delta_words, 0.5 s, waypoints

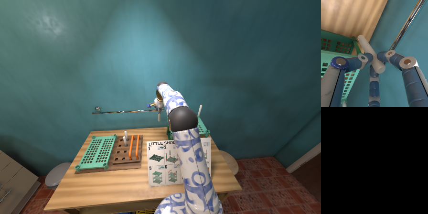R -11 491 678, -10 92 37, 1 -37 93, 12, tips 0 -12 145, 13 7 146, -14 8 146. Base. Camera 826, 0 56 83, 100 0 0

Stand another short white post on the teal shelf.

R right 80 up 16 away 46 cw 8 open 1t500519489i469488478m530485477 B500500500
